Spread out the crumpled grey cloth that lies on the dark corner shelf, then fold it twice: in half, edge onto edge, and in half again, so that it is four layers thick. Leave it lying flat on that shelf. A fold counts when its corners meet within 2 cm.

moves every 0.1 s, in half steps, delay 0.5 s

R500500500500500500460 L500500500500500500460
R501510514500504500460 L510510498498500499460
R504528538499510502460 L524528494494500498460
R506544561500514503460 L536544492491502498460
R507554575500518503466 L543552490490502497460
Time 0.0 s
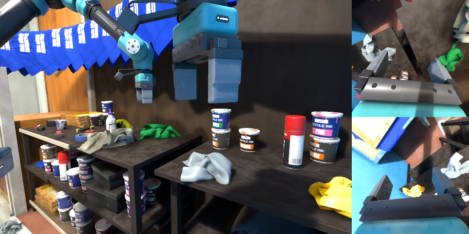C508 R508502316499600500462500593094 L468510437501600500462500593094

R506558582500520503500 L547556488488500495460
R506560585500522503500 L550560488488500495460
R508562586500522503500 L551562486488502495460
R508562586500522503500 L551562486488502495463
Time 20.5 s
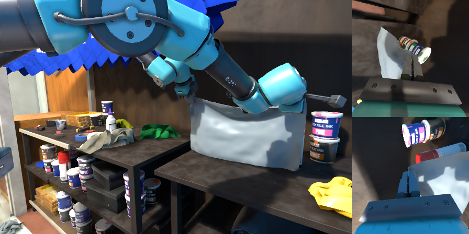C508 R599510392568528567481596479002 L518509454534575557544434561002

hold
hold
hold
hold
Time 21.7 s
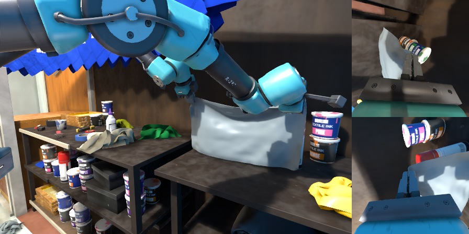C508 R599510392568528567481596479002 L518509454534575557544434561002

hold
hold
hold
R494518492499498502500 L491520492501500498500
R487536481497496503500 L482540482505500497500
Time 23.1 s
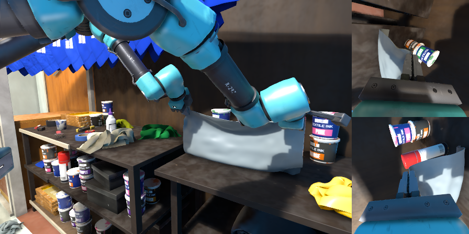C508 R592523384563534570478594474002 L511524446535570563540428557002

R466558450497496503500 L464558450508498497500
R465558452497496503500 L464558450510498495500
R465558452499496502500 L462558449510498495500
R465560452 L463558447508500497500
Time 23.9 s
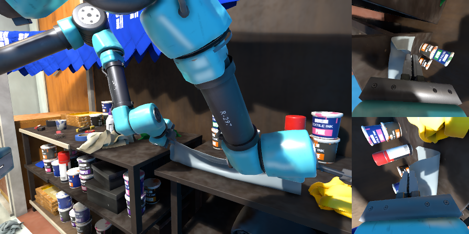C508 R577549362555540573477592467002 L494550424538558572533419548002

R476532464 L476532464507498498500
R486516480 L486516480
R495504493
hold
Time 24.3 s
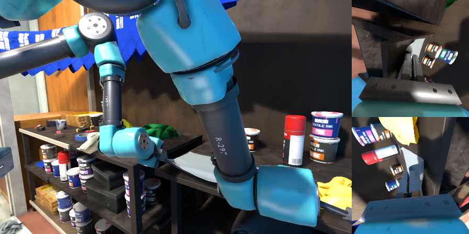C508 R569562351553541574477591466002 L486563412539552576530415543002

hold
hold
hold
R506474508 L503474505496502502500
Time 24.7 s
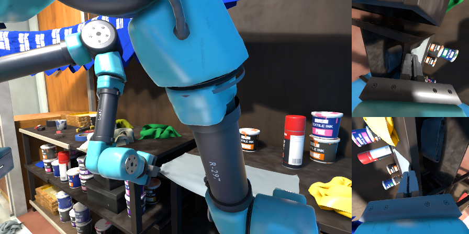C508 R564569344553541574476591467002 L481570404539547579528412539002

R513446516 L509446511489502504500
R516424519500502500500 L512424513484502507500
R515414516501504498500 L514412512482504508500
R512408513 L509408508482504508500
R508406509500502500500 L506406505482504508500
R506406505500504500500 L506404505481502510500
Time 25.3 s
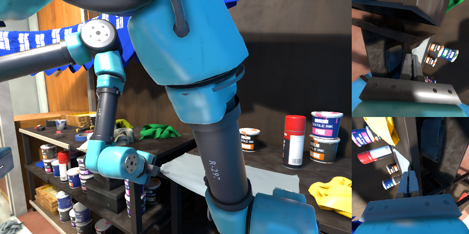C508 R564567344553541574476591467002 L481568405539548578529413540002

R503406505501504498500 L505404507481502510500
R505406504 L505404504481504510500
R506408505501502498500 L505406504482504508500
R505410504 L505408504482504508500
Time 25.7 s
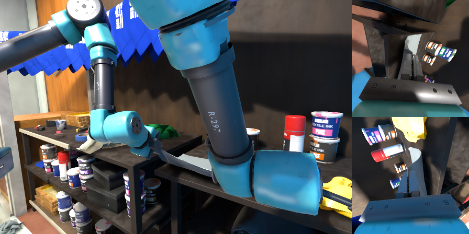C508 R567549348555540574476592468002 L483549407538560570535420550002

R502420504502502501500 L505418504484502507500
R503432503503504500500 L505432504486502507500
R503450503 L503450503490502505500
R502472501 L502472501
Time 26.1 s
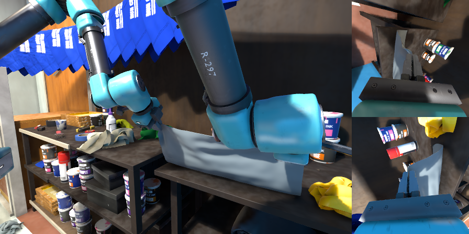C508 R568528349557539572476592469002 L485528408534572560542431559002

L500492500499500502500
hold
hold
hold
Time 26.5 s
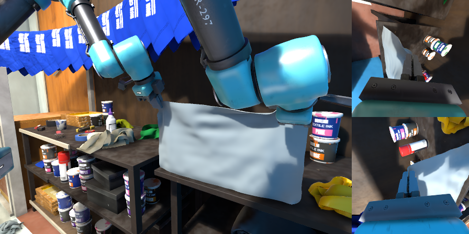C508 R569510350558538572476593471002 L485510409532581550547441566002

hold
hold
hold
hold
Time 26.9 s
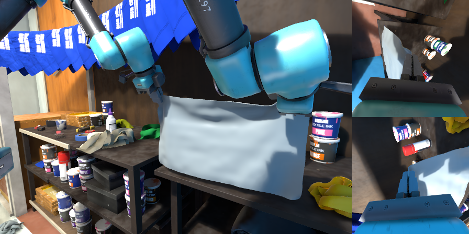C508 R569507350559537572476593471002 L486506409531582548548444567002

hold
hold
hold
hold
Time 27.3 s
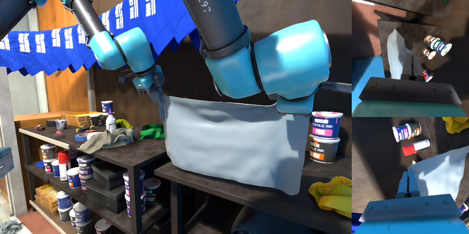C508 R569507350559537572476593471002 L486506409531582548548443567002

hold
hold
hold
hold
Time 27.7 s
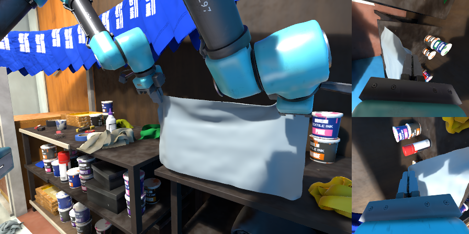C508 R569507350559538572476593471002 L486506409531582548548443567002

hold
hold
hold
hold
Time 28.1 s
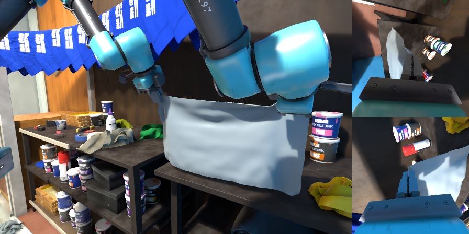C508 R569507350559538572476593471002 L486506409531582548548443567002

hold
hold
hold
hold
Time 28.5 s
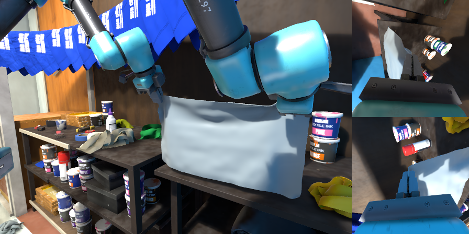C508 R569507350559538572476593471002 L486506409531582548548443567002

hold
hold
hold
hold
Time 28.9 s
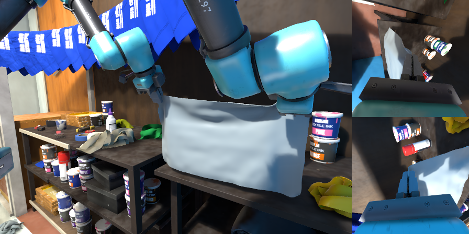C508 R569507350559538572476593471002 L486506409531582548548443567002

hold
hold
hold
hold
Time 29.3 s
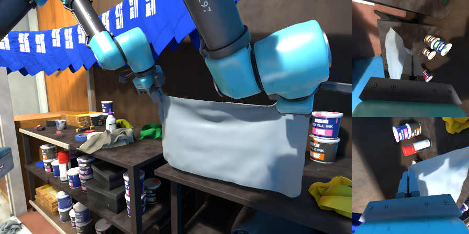C508 R569507350559538572476593471002 L486506409531582548548443567002

hold
hold
hold
hold
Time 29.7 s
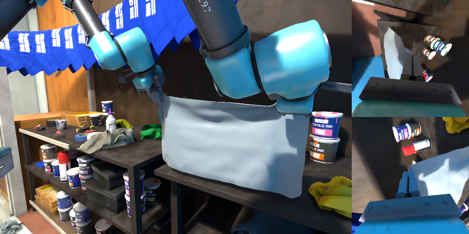C508 R569507350559538572476593471002 L486506409531582548548443567002

hold
hold
hold
hold
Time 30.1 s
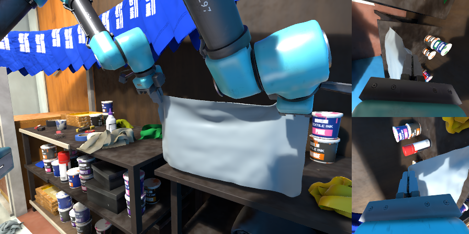C508 R569507350559538572476593471002 L486506409531582548548443567002

hold
R497518495 L502516501501500498500
R495536493 L503534505505498497500
R508546512499500502500 L515546523510498495500
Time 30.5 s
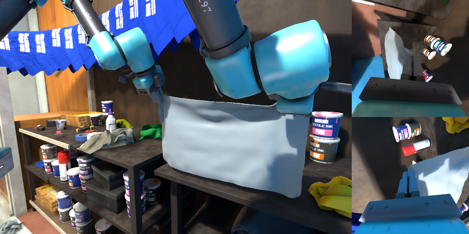C508 R569507350559538572476593471002 L486506409531582548548443567002

R525546535 L527548542512498495500
R532554549 L535554548512498495500
R532552549 L535552548511498493500
R534552550499500502500 L535554548511498493500
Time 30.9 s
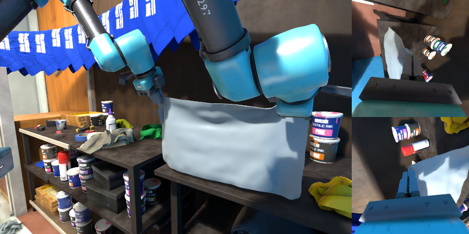C508 R569510349559538572476593471002 L486509410531582549547442567002

R535552548 L533552547514498493500
R533552547 L533552547514498493500
R533554547498500499500 L533552547512498495500
R533554547 L534554550511498493500
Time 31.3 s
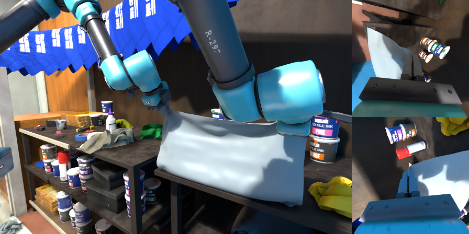C508 R574520357558538572475592470002 L492520418533576556544435562002

R530554544500498500500 L532554546512498492500
R521558531 L521558528514498493500
R509562511499500502500 L506562508514498493500
R493558486 L487560484514498493500
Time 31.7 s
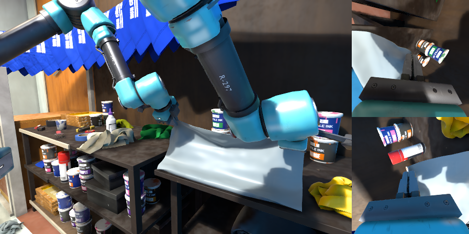C508 R582532368558539571475592470002 L499532429535569564539427556002

R478552468 L473554464512498495500
R473546458 L468550454512498495500
R472546462 L468550454512498495500
R476540466 L473544461510498495500
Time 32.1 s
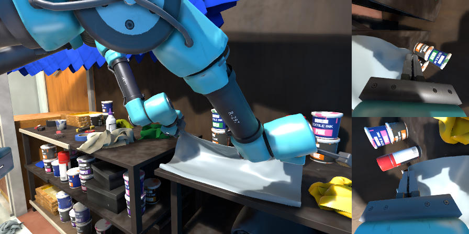C508 R588545376557540572475592469002 L505544437537560570535421550002

R481532473 L478534470508498497500
R489518485499500502500 L486518483
R497506495
hold
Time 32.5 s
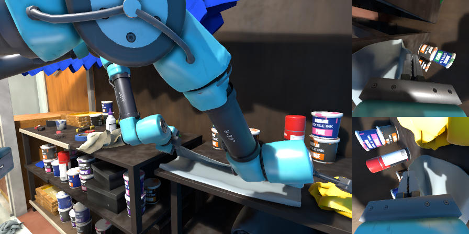C508 R583556369557540572475592469002 L499556429539552576530415543002

hold
hold
hold
hold
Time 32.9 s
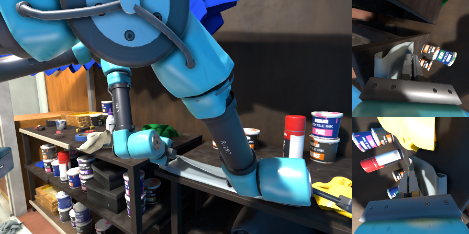C508 R579562364557541571474591468002 L495562424539547579528412539002

R495474496 L497476495497500500500
R492448491 L493448489492502503500
R490428487 L490428487489502507500
R487422481501498498500 L487420484488502505500
R482416474 L482416474486502507500
R478420468 L478418468486502507500
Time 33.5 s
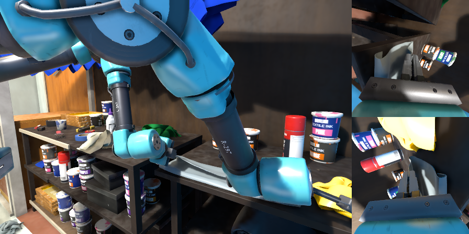C508 R579561364557541571474591468002 L495562424539548579528412539002

R471424460 L474422462486502507500
R468426451501500498500 L470424456486504507500
R466430450 L467428453486504507500
R465432452 L468430454486502507500
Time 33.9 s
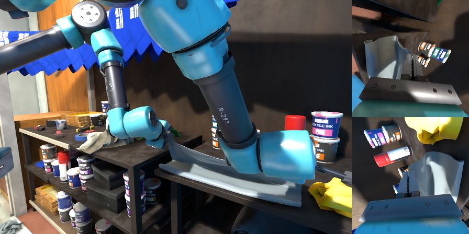C508 R577545360557540572475592469002 L493546420538556574532417546002

R467436453502500501500 L468434457488502508500
R471444457503500500500 L471440460488502508500
R476454464 L478450468489500507500
R482464474 L484462476492500503500
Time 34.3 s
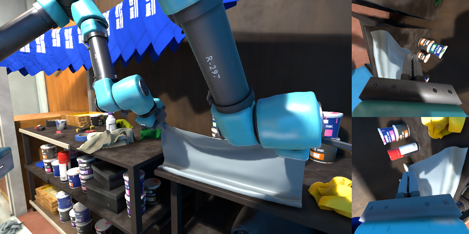C508 R570528351557539572476592469002 L487528411537565566538424553002

R490480487 L490480487
R498494496
hold
hold
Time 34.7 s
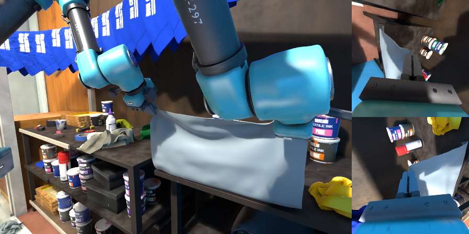C508 R563515341558538572476593471002 L480514402535573559542432559002

R500500500
hold
hold
hold
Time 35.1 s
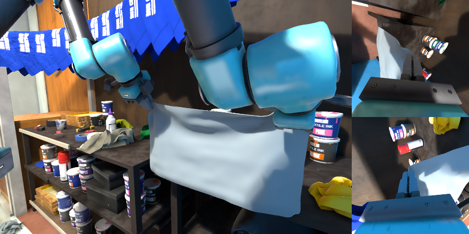C508 R561511339557538573476593470002 L478511399534575557543434561002

hold
hold
hold
hold
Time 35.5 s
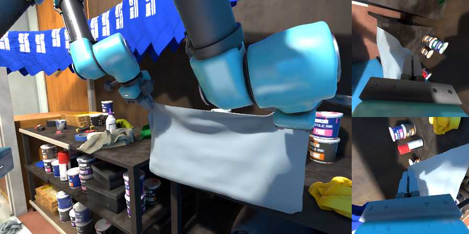C508 R561511339557538573476593470002 L478511399534575557543434561002

hold
hold
hold
hold
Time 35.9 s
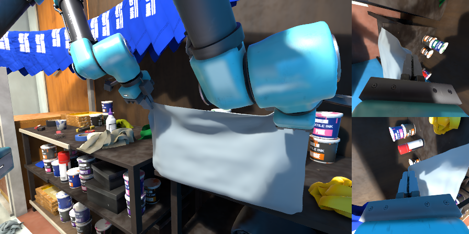C508 R561511339557538573476593470002 L478511399534575557543433561002

hold
hold
hold
hold
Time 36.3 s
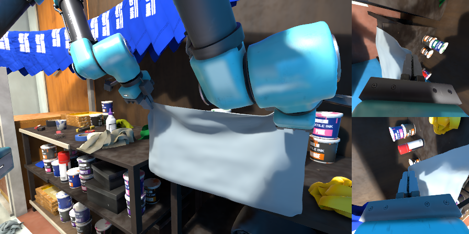C508 R561511339557538573476593470002 L478511399534575557543433561002

hold
hold
hold
hold
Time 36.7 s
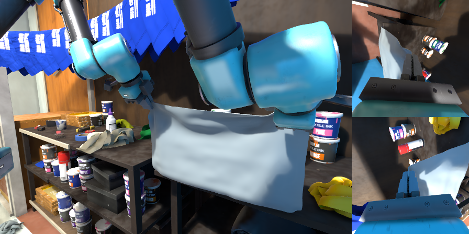C508 R561511339557538573476593470002 L478511399534575557543433561002

hold
hold
hold
hold
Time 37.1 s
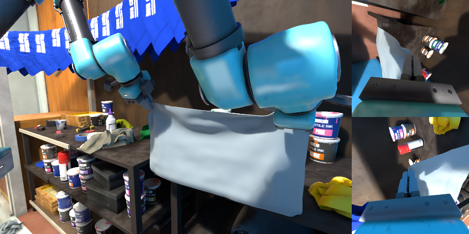C508 R561511339557538573476593470002 L478511399534575557543433561002

hold
hold
hold
hold
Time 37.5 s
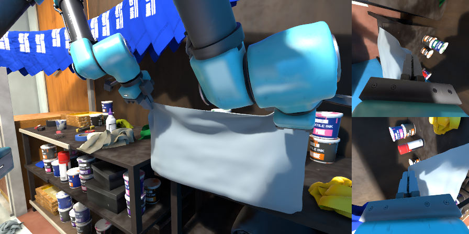C508 R561511339557538573476593470002 L478511399534575557543433561002

hold
hold
R502520504 L502520501
R505540510 L506540508504500498500
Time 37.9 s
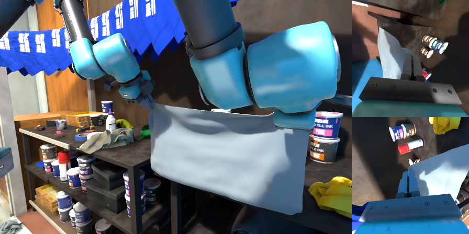C508 R561511339557538573476593470002 L478511399534575557543433561002

R517546523 L518546526507500498500
R527538539 L527536542507498498500
R535522551499500502500 L537522553507498495500
R538506554 L543506558507500495500
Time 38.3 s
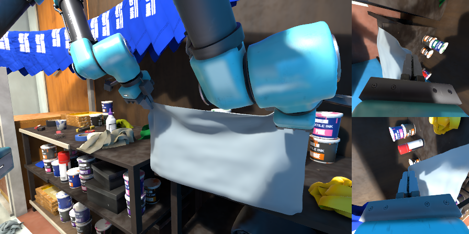C508 R561512339558538573477593470002 L478511399534574557543433561002

R538500557 L544500562507500495500
R540502558 L544502562507498495500
R538508557 L543510561508498497500
R537520553 L541520556508498497500
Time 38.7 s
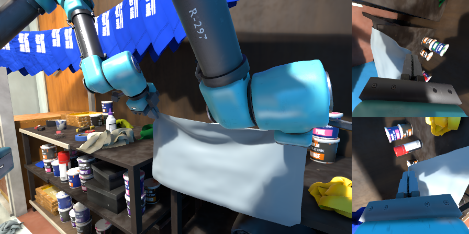C508 R566521345557538573476592470002 L483520406534571561542430558002

R534534550497500500500 L535536551507500495500
R530548544 L530546544507500495500
R530554542 L529554540508498497500
R529554540 L528554538508498497500
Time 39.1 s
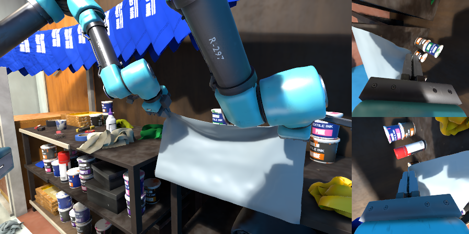C508 R575521358557539572476592470002 L493521420536567565538426555002

R527556539 L527556539507500495500
R525558535 L525558535507500495500
R511558515 L511560515508498497500
R494558492499502502500 L492560491508498497500
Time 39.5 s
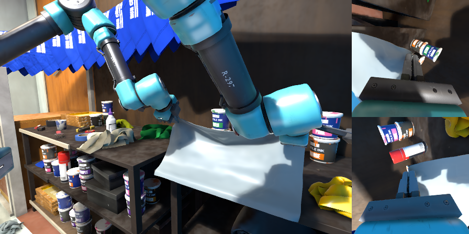C508 R582530368557540572476592468002 L500529431537562569536422551002

R484554473 L478554470507500495500
R474548462 L470550458507500495500
R471544457 L468546454508498497500
R471542460 L470546456507498498500
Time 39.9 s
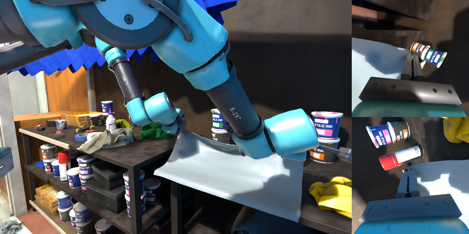C508 R588540376557540572476592469002 L506540438538558572533419547002

R476540464 L471542460507498498500
R479532469499500502500 L476534466505498497500
R487518484 L487518481
L495506493
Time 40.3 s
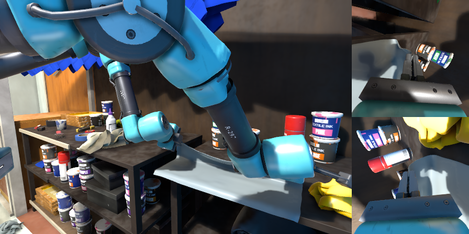C508 R584554370557540571475592469002 L501554431539552576530415542002

hold
R500500500
hold
hold
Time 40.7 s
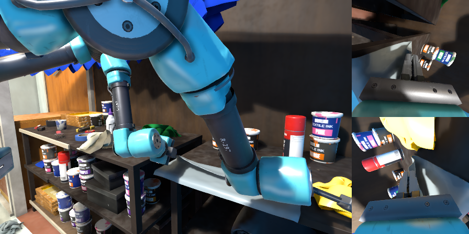C508 R578561363557541571474591468002 L495562423539547579528412539002

R500500500
R505496507500498500500 L505496507
R516484521502496501500 L517484523499502502500
R524472536500496503500 L527472539496502502500
R529466546500498503500 L533462547495500503500
R532462549 L536460550495500503500
R535462548 L537460553495502503500
R535464548 L535462551495502503500
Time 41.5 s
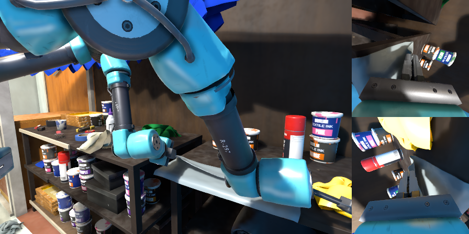C508 R579561363557541572475591468002 L496562424539548579528412539002

R533464547498500499500 L535460548495502503500
R529466543498502499500 L532464546496500502500
R522472532500504497500 L524472536497500500500
R513488516 L514486517
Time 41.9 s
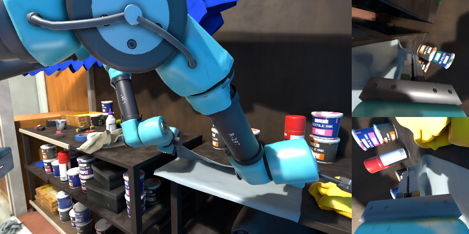C508 R585554372555542573474591468002 L503554433538551577530414542002

R495504493 L495506490
R481520473 L481522470503500500500
R473530461 L470532458505500497500
R469538453500500500500 L465538452505498497500
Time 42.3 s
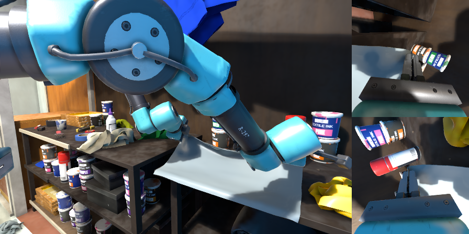C508 R592546383555542572474591467002 L510546444537555575532417545002

R466538450 L462540449505498497500
R466538450 L462540449505498497500
R467536453 L465540449505500497500
R468536454 L468536451505500497500
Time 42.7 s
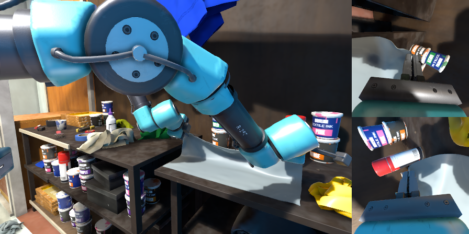C508 R592546382556541572474591468002 L510546443538555574533417545002

R471532460 L470532458505498497500
R479522472 L478524470504498498500
L489512485
R500502497
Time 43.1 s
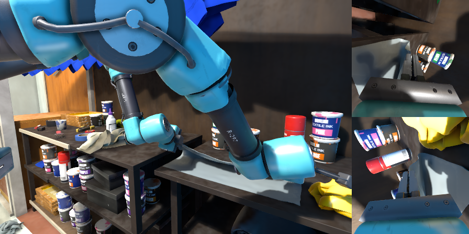C508 R585555371557541572475591468002 L502555433538551577530414542002

R500500500
hold
hold
hold
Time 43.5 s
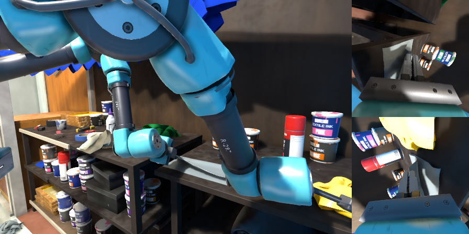C508 R578561363557541572475591468002 L495562423539547579528412539002

R497516497501498498500 L497514497499500502500
R495530493503494497500 L492528493495500503500
R494534492504492498500 L492532491495502503500
R495526493504494498500 L494526492495502503500
R497516497 L495514496
